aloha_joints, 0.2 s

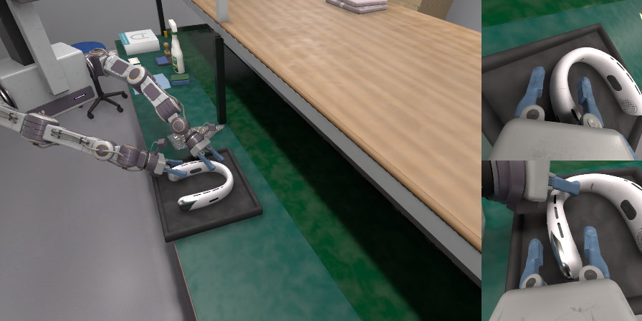R joints 91 -9 46 32 -2 -17 109, 623 87 53, 56 67 -49, 82 -53 21, 64. L joints 93 6 57 31 30 7 147, 699 184 54, 82 6 -56, 21 -96 21, 51. Torso joints 313. Base. Camera 1239 -387 757, -45 60 -66, 80 60 0
[1.617, 0.096, 1.000, 0.539, 0.524, 0.121, 2.559, 0.71, 1.587, -0.160, 0.810, 0.567, -0.036, -0.295, 1.898, 0.89, 0.313, 0.000, 0.000, 0.000]

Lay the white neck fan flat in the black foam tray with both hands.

[1.774, 0.249, 1.045, 0.898, 0.624, 0.255, 2.625, 0.71, 1.781, -0.006, 0.830, 0.927, -0.012, -0.181, 1.922, 0.89, 0.313, 0.000, 0.000, 0.000]
